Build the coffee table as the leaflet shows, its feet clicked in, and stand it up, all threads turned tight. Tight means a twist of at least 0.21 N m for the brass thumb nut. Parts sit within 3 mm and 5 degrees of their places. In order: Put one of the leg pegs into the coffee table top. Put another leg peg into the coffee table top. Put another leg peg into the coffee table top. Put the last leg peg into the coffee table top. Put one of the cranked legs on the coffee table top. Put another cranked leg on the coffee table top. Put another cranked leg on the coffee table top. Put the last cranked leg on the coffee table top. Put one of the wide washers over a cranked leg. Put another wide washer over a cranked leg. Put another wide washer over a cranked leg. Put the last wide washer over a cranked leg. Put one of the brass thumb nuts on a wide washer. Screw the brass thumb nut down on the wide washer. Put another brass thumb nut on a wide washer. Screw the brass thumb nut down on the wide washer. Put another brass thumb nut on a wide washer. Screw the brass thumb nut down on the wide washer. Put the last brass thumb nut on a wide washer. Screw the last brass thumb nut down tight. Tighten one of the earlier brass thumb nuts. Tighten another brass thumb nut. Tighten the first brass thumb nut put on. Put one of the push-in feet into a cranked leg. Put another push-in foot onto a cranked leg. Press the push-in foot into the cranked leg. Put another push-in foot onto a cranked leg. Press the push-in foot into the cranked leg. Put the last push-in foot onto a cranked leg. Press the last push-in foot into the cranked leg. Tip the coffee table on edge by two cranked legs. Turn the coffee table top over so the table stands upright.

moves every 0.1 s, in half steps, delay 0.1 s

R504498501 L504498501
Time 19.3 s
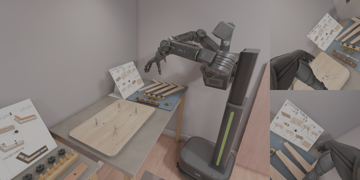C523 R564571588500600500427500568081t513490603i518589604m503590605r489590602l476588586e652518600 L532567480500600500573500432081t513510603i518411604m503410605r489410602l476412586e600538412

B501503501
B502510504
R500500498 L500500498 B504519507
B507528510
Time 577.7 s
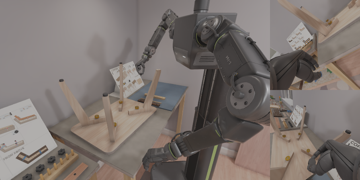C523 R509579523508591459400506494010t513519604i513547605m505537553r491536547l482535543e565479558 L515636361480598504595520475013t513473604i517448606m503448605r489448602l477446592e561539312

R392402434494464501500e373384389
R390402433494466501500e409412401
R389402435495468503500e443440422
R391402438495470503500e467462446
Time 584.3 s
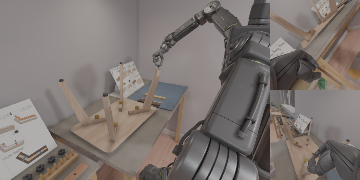C523 R540558496499590456400500503011t513519604i513547605m506537556r491535550l482534545e621480493 L513649352486598514564520426013t513473604i517448606m503448605r489448602l477446592e524551286

hold
hold
R504502499
hold
hold
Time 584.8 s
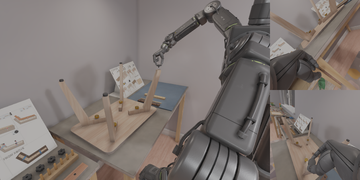C523 R541558496499590457400500503011t513519604i513547605m506537556r491535550l482534545e621480493 L513649352486598514564520426013t513473604i517448606m503448605r489448602l477446592e524551286

hold
R500504498
R499508496
R499512494
R499512494
R501512496
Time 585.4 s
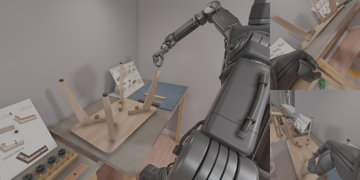C523 R540559496499590456400500503011t513519604i513547605m506537556r491535550l482534545e621480493 L513649352486598514564520426013t513473604i517448606m503448605r489448602l477446592e524551286

R502510498
R502510498
R502508498
R502508498
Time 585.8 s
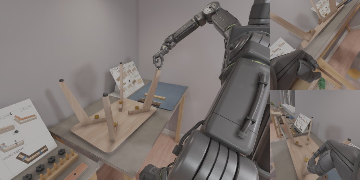C523 R540561496499590457400500503011t513519604i513547605m506537556r491535550l482534545e621481494 L513649352486598514564520426013t513473604i517448606m503448605r489448602l477446592e524551286

R502508500
R502510500t502506499
R502512500
R502514498
